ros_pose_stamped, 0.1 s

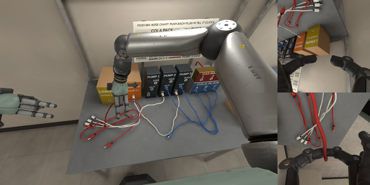R 496 62 257, -18 25 -95, -93 -35 9, 0, tips 0 -7 127, 23 78 145, 0 3 129, -23 86 142. L 492 390 333, 55 -39 -74, 57 82 0, 25, tips 0 22 129, 23 -101 130, 0 -21 130, -23 -101 131. Base. Camera 133 -7 739, 66 -9 -75, -13 -99 0
right_pose: {position: {x: 0.4960, y: 0.0621, z: 0.2567}, orientation: {x: -0.808, y: 0.568, z: 0.148, w: 0.049}}
right_gripper: {position: 0.0000}
right_thumb: {thumb_x: 0.0000, thumb_y: -0.0073, thumb_z: 0.1273}
right_index: {index_x: 0.0230, index_y: 0.0775, index_z: 0.1451}
right_middle: {middle_x: 0.0000, middle_y: 0.0029, middle_z: 0.1290}
right_ring: {ring_x: -0.0230, ring_y: 0.0865, ring_z: 0.1417}
left_pose: {position: {x: 0.4918, y: 0.3903, z: 0.3328}, orientation: {x: 0.281, y: 0.890, z: -0.110, w: 0.342}}
left_gripper: {position: 0.0252}
left_thumb: {thumb_x: 0.0000, thumb_y: 0.0221, thumb_z: 0.1287}
left_index: {index_x: 0.0230, index_y: -0.1012, index_z: 0.1305}
left_middle: {middle_x: 0.0000, middle_y: -0.0208, middle_z: 0.1303}
left_ring: {ring_x: -0.0230, ring_y: -0.1010, ring_z: 0.1307}
base: {forward: 0.0000, left: 0.0000, turn_left: 0.000}

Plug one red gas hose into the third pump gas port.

right_pose: {position: {x: 0.4959, y: 0.0622, z: 0.2570}, orientation: {x: -0.808, y: 0.568, z: 0.148, w: 0.049}}
right_thumb: {thumb_x: 0.0000, thumb_y: 0.0111, thumb_z: 0.1135}
right_index: {index_x: 0.0230, index_y: 0.0776, index_z: 0.1450}
right_middle: {middle_x: 0.0000, middle_y: -0.0251, middle_z: 0.1038}
right_ring: {ring_x: -0.0230, ring_y: 0.0885, ring_z: 0.1402}
left_pose: {position: {x: 0.4917, y: 0.3904, z: 0.3328}, orientation: {x: 0.281, y: 0.890, z: -0.110, w: 0.342}}
left_gripper: {position: 0.0250}
left_thumb: {thumb_x: 0.0000, thumb_y: 0.0220, thumb_z: 0.1287}
left_index: {index_x: 0.0230, index_y: -0.1024, index_z: 0.1294}
left_middle: {middle_x: 0.0000, middle_y: -0.0212, middle_z: 0.1305}
left_ring: {ring_x: -0.0230, ring_y: -0.1036, ring_z: 0.1282}
base: {forward: -0.0001, left: 0.0000, turn_left: 0.000}
